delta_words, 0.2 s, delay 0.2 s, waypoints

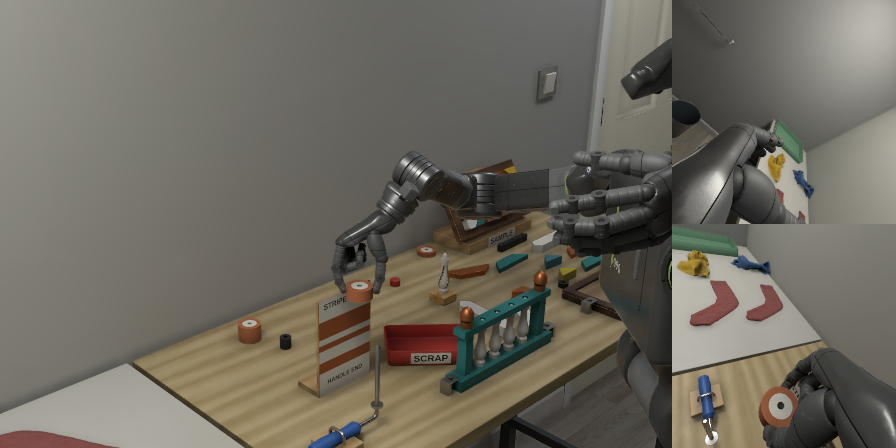R 37 705 1457, -1 94 -33, -100 0 4, 28, tips 15 15 125, 15 72 125, 6 45 63, -10 42 56, -22 42 51. L 244 316 891, -91 9 41, 39 -19 90, 96, tips 15 12 123, 21 -106 124, 4 -106 125, -13 -107 122, -28 -104 102. Base. Camera 942, 0 37 93, 100 0 0

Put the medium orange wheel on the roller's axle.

R right 33 down 27 near 42 ccw 5 close 15t501515498i502486497m500500500r500500500l501500501 L near 1 tipaway 0 B500500500
